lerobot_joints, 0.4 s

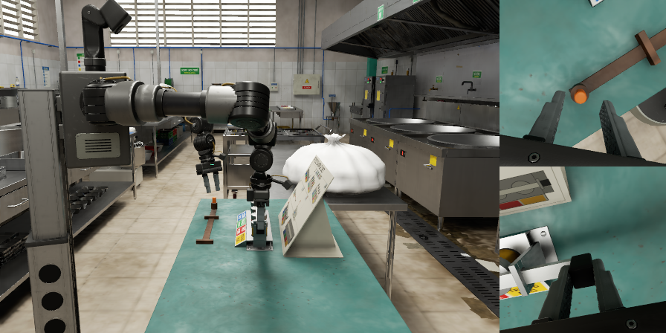R joints 92 32 -115 100 -67 -2 -4, 512 -250 113, -1 0 -100, -33 -94 1, 24. L joints 92 49 -122 104 -45 -3 -102, 504 310 92, 11 -24 -96, -90 -43 0, 42. Torso joints 828. Base. Camera 57 -1423 543, 33 92 -19, 94 -34 0
{"right_j1.pos": 92.0, "right_j2.pos": 31.9, "right_j3.pos": -114.6, "right_j4.pos": 99.5, "right_j5.pos": -66.8, "right_j6.pos": -1.8, "right_j7.pos": -4.0, "right_grip.pos": 22, "left_j1.pos": 92.4, "left_j2.pos": 49.0, "left_j3.pos": -122.5, "left_j4.pos": 104.4, "left_j5.pos": -44.7, "left_j6.pos": -2.7, "left_j7.pos": -102.1, "left_grip.pos": 38, "t1.pos": 827.8, "forward.pos": 0.0, "left.pos": 0.0, "turn_left.pos": 0.0}

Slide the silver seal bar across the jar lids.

{"right_j1.pos": 91.7, "right_j2.pos": 30.8, "right_j3.pos": -113.9, "right_j4.pos": 99.0, "right_j5.pos": -66.6, "right_j6.pos": -1.7, "right_j7.pos": -3.5, "right_grip.pos": 0, "left_j1.pos": 92.4, "left_j2.pos": 49.1, "left_j3.pos": -122.5, "left_j4.pos": 104.5, "left_j5.pos": -44.6, "left_j6.pos": -2.7, "left_j7.pos": -102.1, "left_grip.pos": 38, "t1.pos": 827.9, "forward.pos": -0.1, "left.pos": 0.0, "turn_left.pos": 0.0}
